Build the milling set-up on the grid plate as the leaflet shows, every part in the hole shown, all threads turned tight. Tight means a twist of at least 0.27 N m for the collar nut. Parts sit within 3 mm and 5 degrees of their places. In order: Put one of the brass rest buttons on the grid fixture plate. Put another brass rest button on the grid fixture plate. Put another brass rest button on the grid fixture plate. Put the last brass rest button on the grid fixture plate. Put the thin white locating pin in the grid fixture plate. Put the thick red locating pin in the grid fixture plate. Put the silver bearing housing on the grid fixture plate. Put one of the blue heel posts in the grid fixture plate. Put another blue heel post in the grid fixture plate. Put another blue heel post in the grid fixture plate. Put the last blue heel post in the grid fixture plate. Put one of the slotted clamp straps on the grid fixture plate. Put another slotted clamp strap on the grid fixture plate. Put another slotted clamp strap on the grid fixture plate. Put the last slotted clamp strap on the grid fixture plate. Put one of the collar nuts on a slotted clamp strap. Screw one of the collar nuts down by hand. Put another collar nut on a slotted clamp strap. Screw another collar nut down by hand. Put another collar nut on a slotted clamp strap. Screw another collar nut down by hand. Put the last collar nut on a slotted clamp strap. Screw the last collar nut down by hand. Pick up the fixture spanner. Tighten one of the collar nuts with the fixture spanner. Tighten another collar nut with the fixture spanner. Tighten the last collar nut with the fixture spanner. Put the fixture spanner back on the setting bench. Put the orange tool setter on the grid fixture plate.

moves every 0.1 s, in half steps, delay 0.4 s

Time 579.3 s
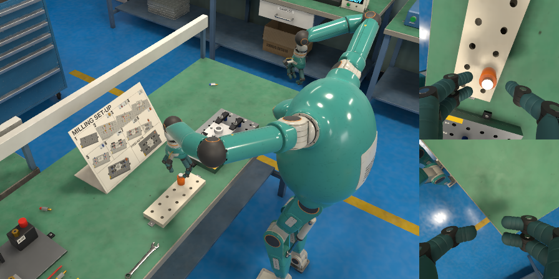C541 R606794689500600500466500594030t500476630i512523631m488523630e677712684 L466807545505600498406505535045t500532646i512470647m488469647e498724483

L500502500
hold
L500502500
hold
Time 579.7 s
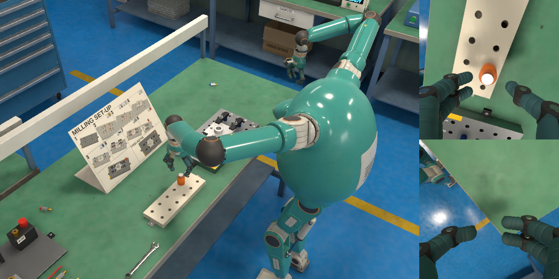C541 R606794688500600500466500594030t500476630i512523631m488523630e677712684 L467807546505600498406505535045t500532646i512470647m488469647e497724484

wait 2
L500512500500504500500
L503526500500506500500
L503534500500504500500
L500536500
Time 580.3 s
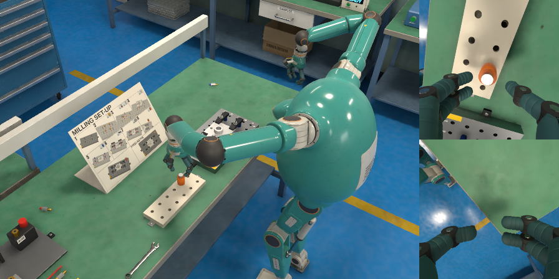C541 R606794688500600500466500594030t500476630i512523631m488523630e677712684 L467808546505600498406505535045t500532646i512470647m488469647e497724484

L500536500
L500534500e496506510
L499520499
L499504501
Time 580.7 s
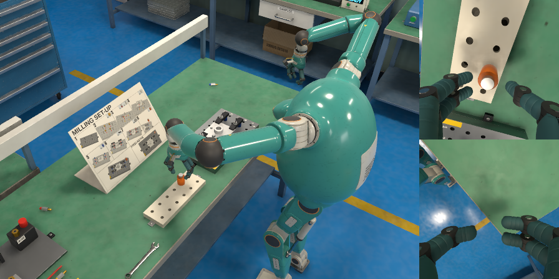C541 R606794688500600500466500594030t500476630i512523631m488523630e677712684 L467812546505600498407505537045t500532646i512470647m488469647e496726485

hold
L500500500t500496500i500505500m500505500
Lt500495500
Lt500495500i500505500m500505500
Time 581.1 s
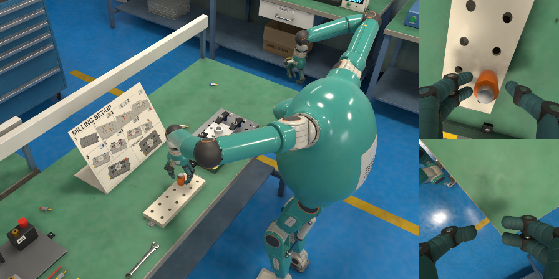C541 R606794689500600500466500594030t500476630i512523631m488523630e677713684 L467819546504600498407505537045t500532646i512470647m488469647e495728487

Lt500495500i500505500m500505500
Lt500495500i500505500m500505500
Lt500495500i500505500m500505500
Lt500495500i500506500m500505500
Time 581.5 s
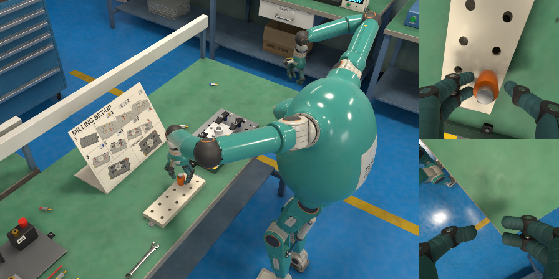C541 R606794688500600500466500594030t500476630i512523631m488523630e677713685 L467819546505600498407505537039t500529646i512473647m488473647e495728487

Lt500495500i500501500m500506500
Lt500497499i500503499m500503499
Lt500493497i500507498m500506498
Lt500489495i500510496m500509496
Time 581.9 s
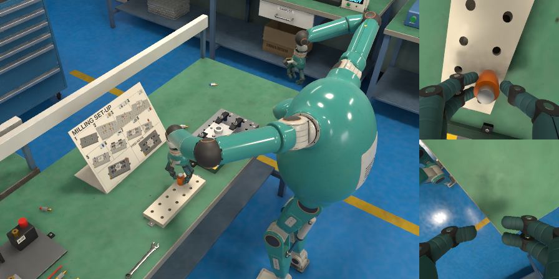C541 R606794688500600500466500594030t500476630i512523631m488523630e677713685 L467819546505600498407505537028t500523646i512478647m488478647e495728487

Lt500491496i500508497m500507497
Lt500491497i500508498m500508498
Lm500507498
hold
hold
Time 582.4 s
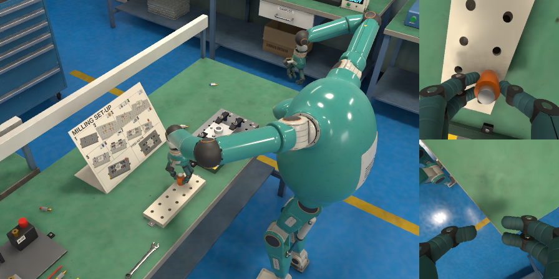C541 R606794688500600500466500594030t500476630i512523631m488523630e677713685 L467819546505600498407505537023t500521645i512480647m488480646e495728487

L500490500
L500478500
L500474500
L500470500
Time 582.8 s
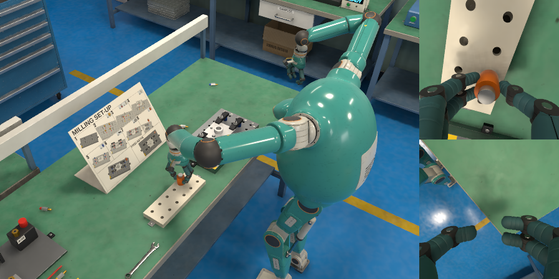C541 R606794688500600500466500594030t500476630i512523631m488523630e677713685 L467819546505600498407505537024t500521645i512480647m488480647e495728487

L500452500
L503436503t500488496i500510497m500509497
L513428527t500487496i500511497m500510497
L523432553
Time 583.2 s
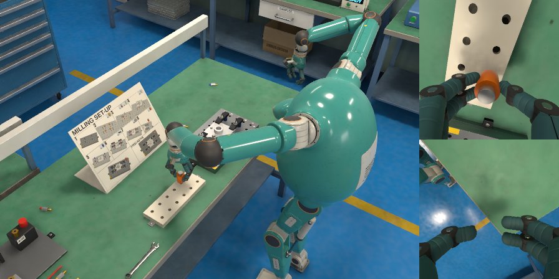C541 R606794688500600500466500594030t500476630i512523631m488523630e677713685 L467815546504600498407505537024t500521645i512480647m488480647e496727486

L532456579i500511496
L537480594t500487495
L539494600e470502577
L539498600500498500500
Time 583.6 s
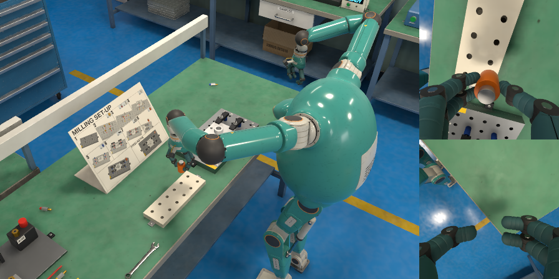C541 R606794688500600500466500594030t500476630i512523631m488523630e677713685 L469801550504600499407505537023t500520645i512480647m488480646e497722485

L539498600
L541498601
L541500601
L539500600
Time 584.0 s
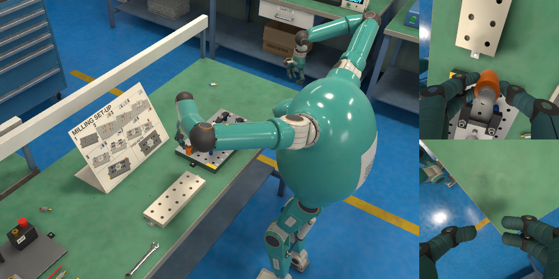C541 R606794688500600500466500594030t500476630i512523631m488523630e677713685 L477797571505600498407505537023t500520645i512480647m488480646e492722498

L539498600
L539498600501498501500e508502597
L539500600e514502597
L539498600e521506599
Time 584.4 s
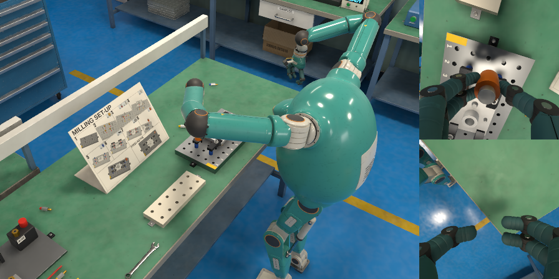C541 R606794688500600500466500594030t500476630i512523631m488523630e677713684 L486797593505600498407505537023t500520645i512480647m488480646e488724518

L541500598e528508597
L541496601
L541500601501498499500
L539498600
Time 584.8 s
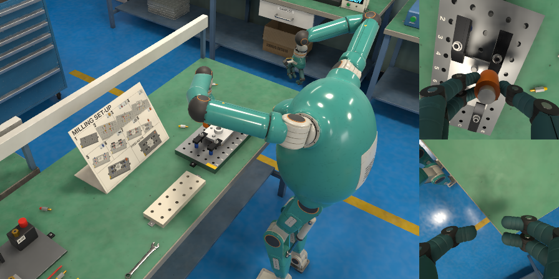C541 R606794688500600500466500594030t500476630i512523631m488523630e677713684 L495797616504600498407505536023t500520645i512480647m488480646e489725540

L541502598
L539508597501500501500
L535528590
L529550576501498501500
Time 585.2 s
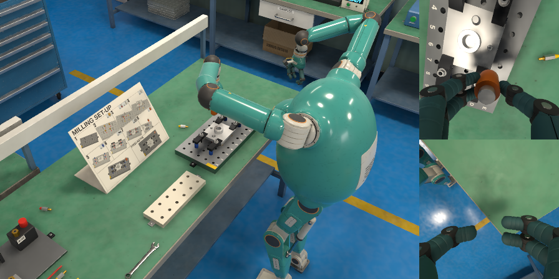C541 R606794688500600500466500594030t500476630i512523631m488523630e677713684 L504796638505600498406506535023t500520645i512480647m488480646e497728562

L518564548
L506564520
L499542507
hold
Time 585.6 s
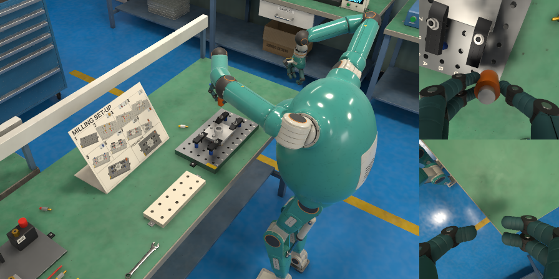C541 R606794689500600500466500594030t500476630i512523631m488523630e677713684 L513801659505600498406506535023t500520645i512480647m488480646e514733583

hold
hold
hold
hold
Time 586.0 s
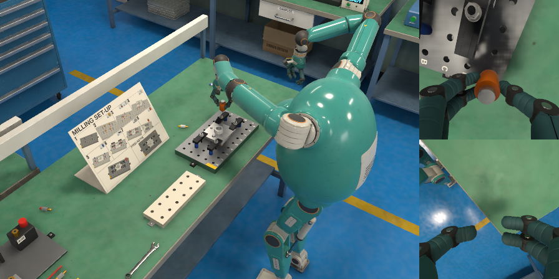C541 R606794688500600500466500594030t500476630i512523631m488523630e677713684 L515812663505600498406505534023t500520645i512480647m488480646e525742591

L500500500
hold
L501500499
hold
L500500500
hold
L501502499
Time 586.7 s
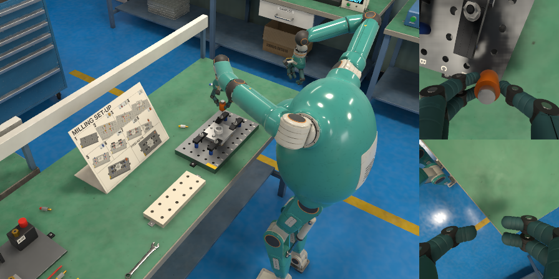C541 R606794688500600500466500594030t500476630i512523631m488523630e677713684 L515812663505600499406505534023t500520645i512480647m488480646e525742591

L504504496
L504506496
L501506499
L500506500
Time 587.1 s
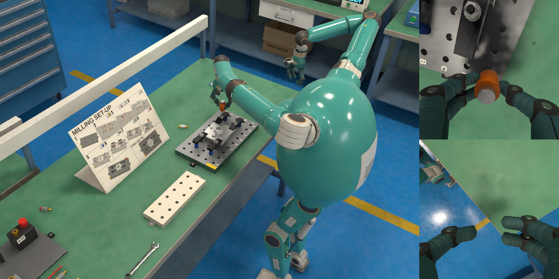C541 R606794688500600500466500594030t500476630i512523631m488523630e677713684 L515812663505600499406505534023t500520645i512480647m488480646e524742591

L500504500
L500504500
L500504500
L501504499
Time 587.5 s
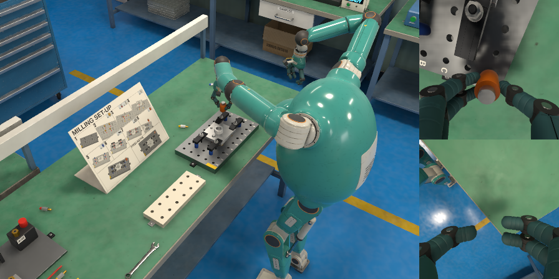C541 R606794688500600500466500594030t500476630i512523631m488523630e677713684 L515813663505600499406505534023t500520645i512480647m488480646e523742590

L500506500
L500506500
L500506500
L500506500
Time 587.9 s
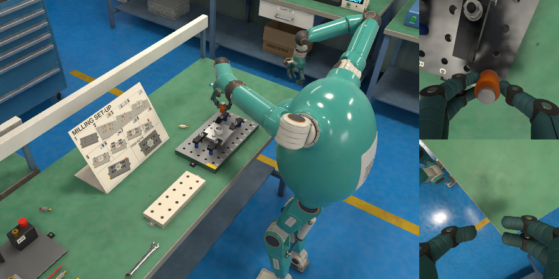C541 R606794688500600500466500594030t500476630i512523631m488523630e677713684 L515815663505600499406505534023t500520645i512480647m488480646e524743590

L500508500
L500508500
hold
L499502501
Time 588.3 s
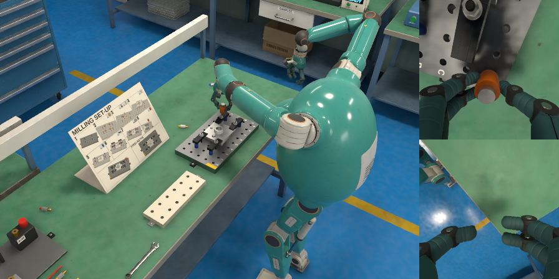C541 R606794688500600500466500594030t500476630i512523631m488523630e677713684 L515816663505600499406505534023t500520645i512480647m488480646e524744591

L499502501
L500504500
hold
L500504500
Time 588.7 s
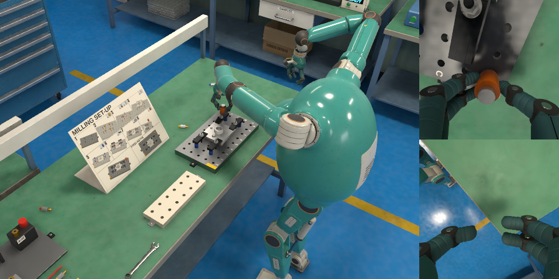C541 R606794688500600500466500594030t500476630i512523631m488523630e677713684 L515818663505600499406505534023t500520645i512480647m488480646e524745591

L500506500
L500496500
L500492500
hold
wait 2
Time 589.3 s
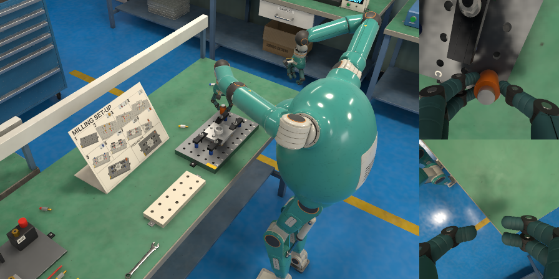C541 R606794688500600500466500594030t500476630i512523631m488523630e677713684 L515818663505600499406505534023t500520645i512480646m488480646e525745591

hold
L500496500t500490497i500509498m500507498
L500494500t500497499i500503499m500503499
L500494500t500501500i500499500m500499500
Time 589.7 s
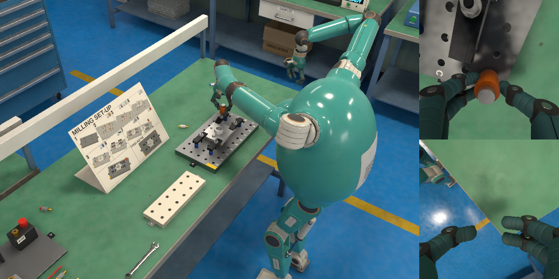C541 R606794688500600500466500594030t500476630i512523631m488523630e677713684 L515817663505600499406505534023t500520645i512480646m488480646e525745591

Lt500502500i500498500m500498500
Lt500503500i500497500m500497500
Lt500504500i500496500m500496500
Lt500508500i500492500m500491500
Lt500507500m500493500
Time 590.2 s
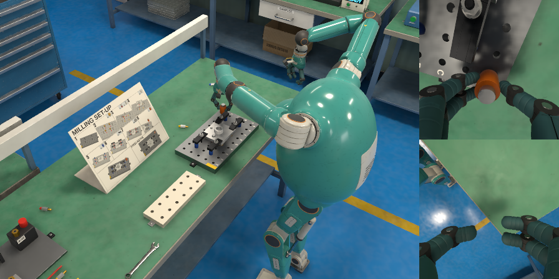C541 R606794688500600500466500594030t500476630i512523631m488523630e677713684 L515816663505600499406505534025t500521645i512479647m488479647e524744591

Lt500505500
hold
hold
hold
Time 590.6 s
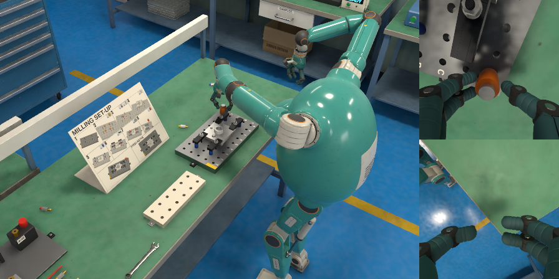C541 R606794688500600500466500594030t500476630i512523631m488523630e677713684 L515816663505600499406505534035t500526646i512474647m488475647e524744591

hold
hold
L500502500
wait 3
L501472499
L500444494
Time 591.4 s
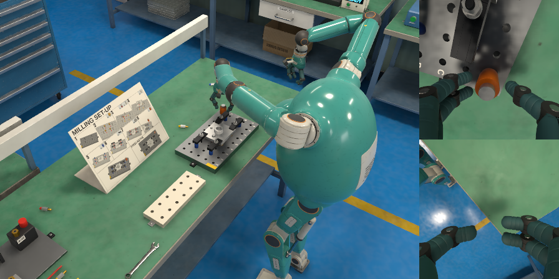C541 R606794688500600500466500594030t500476630i512523631m488523630e677713684 L515816663505600499406505534044t500531646i512469647m488470647e524744591

L495438473
L492448448t500504500i500497500m500496500
L485466424500500500500t500512500i500488500m500488500
L483482405t500512500m500488500
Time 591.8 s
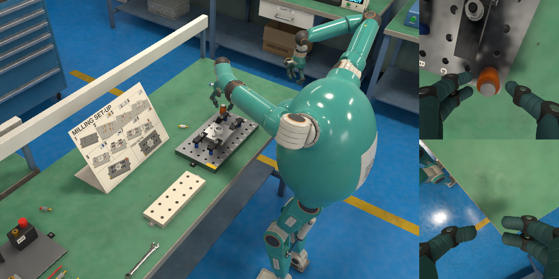C541 R606794689500600500466500594030t500476630i512523631m488523630e677713684 L515812663504600499406505534044t500531646i512469647m488470647e523743590

L483492397499500501500
L480494397
L482494398
L482494398
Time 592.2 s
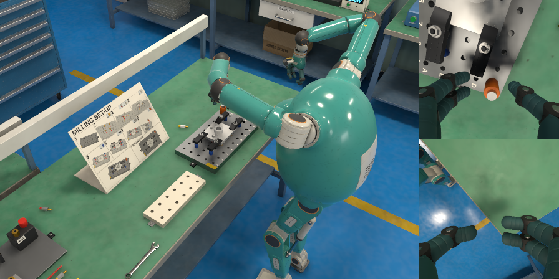C541 R606794688500600500466500594030t500476630i512523631m488523630e677713684 L513803650504600499406504534058t500538646i512463647m488463647e509733579

L482494398
L480494397500500500500
L482494398
L483492400
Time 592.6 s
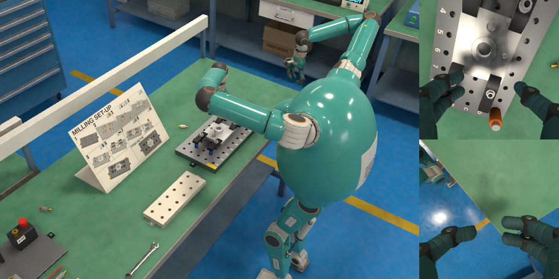C541 R606794688500600500466500594030t500476630i512523631m488523630e677713684 L509801627503600500406503534069t500544646i512458647m488458647e495728558

L483492400497500500500
L482494398
L480494400499500501500e510480401
L482492401
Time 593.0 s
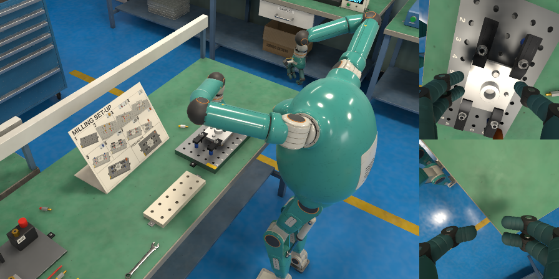C541 R606794688500600500466500594030t500476630i512523631m488523630e677713684 L505799605502600500406502534069t500544646i512458647m488458647e488724535

L482492401
L483494400
L482492401
L482492401500500500500
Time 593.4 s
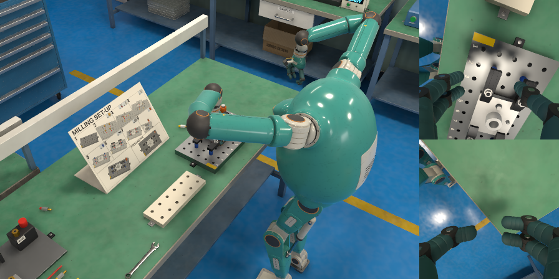C541 R606794688500600500466500594030t500476630i512523631m488523630e677713684 L501797582501600500406501534069t500544646i512458647m488458647e489721513

L483492400
L483492400499500501500
L482492401
L485492404
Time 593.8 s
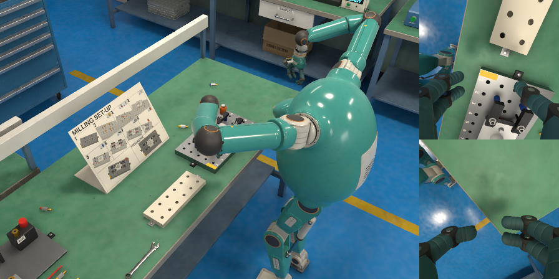C541 R606794688500600500466500594030t500476630i512523631m488523630e677713685 L497796560501600500406501534069t500544646i512458647m488458647e496718490

L488494418500500500500
L489496439
L493498468
hold
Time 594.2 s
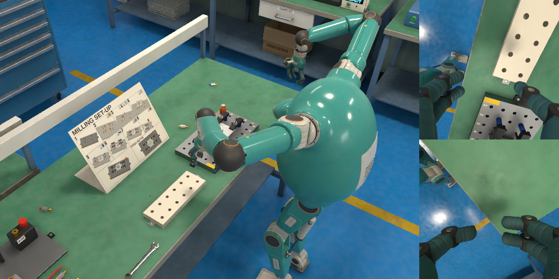C541 R606794688500600500466500594030t500476630i512523631m488523630e677713684 L493794538500600500406500534069t500544646i512458647m488458647e510715470

hold
hold
L500498500
hold
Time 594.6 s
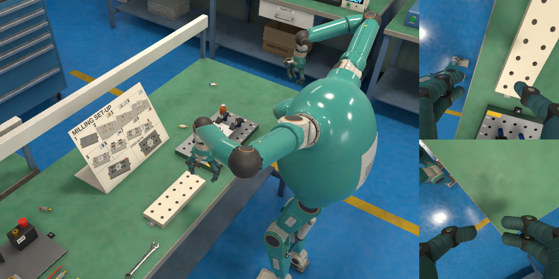C541 R606794688500600500466500594030t500476630i512523631m488523630e677713685 L491793526500600500406500534069t500544646i512458647m488458647e521713461

hold
hold
hold
hold
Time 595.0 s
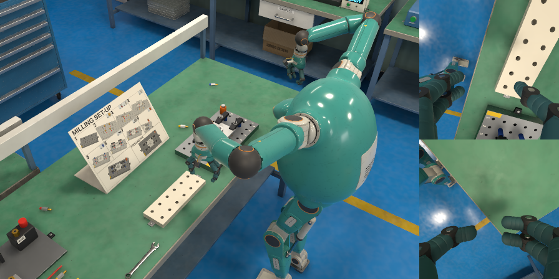C541 R606794688500600500466500594030t500476630i512523631m488523630e677713685 L491793526500600500406500534069t500544646i512458647m488458647e521713461

hold
hold
hold
hold
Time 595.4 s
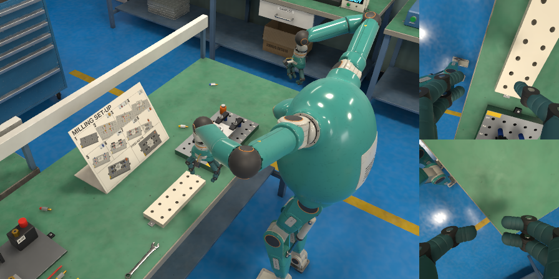C541 R606794688500600500466500594030t500476630i512523631m488523630e677713685 L491793526500600500406500534069t500544646i512458647m488458647e521713461

hold
hold
hold
hold
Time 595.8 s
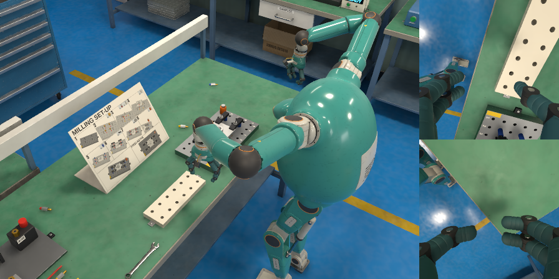C541 R606794688500600500466500594030t500476630i512523631m488523630e677713685 L491793526500600500406500534069t500544646i512458647m488458647e521713461

done
